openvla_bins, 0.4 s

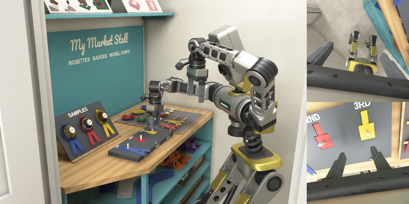R 7 121 1716, -1 96 27, 47 -24 85, 58. L 177 -25 1334, 0 96 28, -24 -27 93, 110. Base. Camera 1533, 0 -96 -27

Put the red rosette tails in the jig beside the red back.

161 113 196 128 127 128 135 128 128 128 128 128 128 255 128 128 128
